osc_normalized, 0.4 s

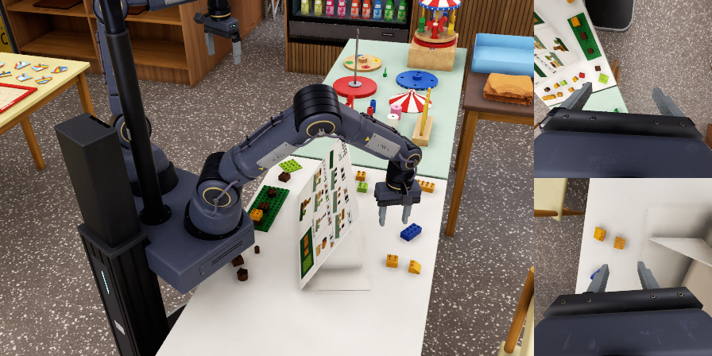R 395 -503 161, 3 4 -100, -75 66 1, 52. L 416 161 457, 0 0 -100, 0 100 0, 110. Base. Camera -621 -1061 1118, 57 58 -58, 69 -72 -5

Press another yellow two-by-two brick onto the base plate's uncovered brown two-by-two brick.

[0.013, -0.052, -0.498, -0.040, 0.039, -0.418, 0.06, 0.000, 0.000, 0.000, 0.000, 0.000, 0.000, -1.00, 0.000, 0.000, 0.000]
